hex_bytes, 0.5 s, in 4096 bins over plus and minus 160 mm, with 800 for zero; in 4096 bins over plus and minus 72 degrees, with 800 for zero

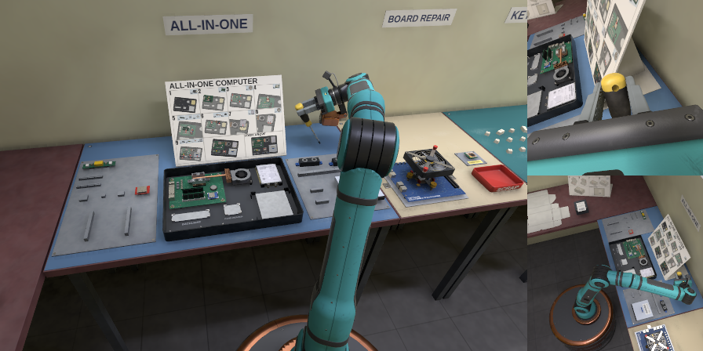R 156 626 1114, -90 43 -1, -1 0 100, 33. Camera 786, 2 65 76, 100 -3 0

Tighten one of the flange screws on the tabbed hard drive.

7C87EB5787BDA13812B9B
